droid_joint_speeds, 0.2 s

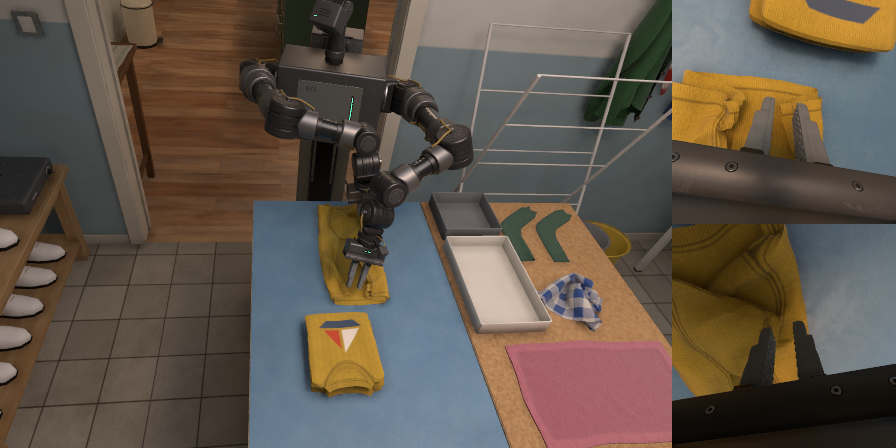R joints 102 -19 -99 84 -70 13 4, 410 162 883, -3 13 -99, -18 97 14, 20. L joints 101 21 -114 84 -50 -10 -19, 695 142 874, 48 -16 -87, 7 -97 21, 20. Torso joints 651. Base. Camera 1542 33 1889, -73 3 -68, -7 99 11

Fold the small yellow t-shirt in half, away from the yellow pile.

[0.22, 0.06, 0.14, 0.07, -0.11, 0.14, 0.18, 0.78, 0.27, -0.03, -0.02, 0.08, -0.32, 0.20, 0.32, 0.79, -0.005, 0.000, 0.000, 0.00]
